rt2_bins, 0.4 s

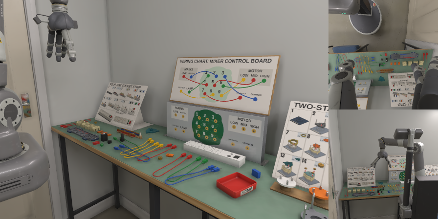R 358 344 439, 0 0 -100, 0 100 0, 152, tips 0 -93 176, 30 123 158, 0 90 178, -30 123 158. Base. Camera 47 -651 416, 65 73 -22, 75 -66 -1

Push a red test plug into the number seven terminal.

0 128 128 93 128 128 128 0 128 128 128 128 128 128 128 128 128 128 128 128 128 128 128
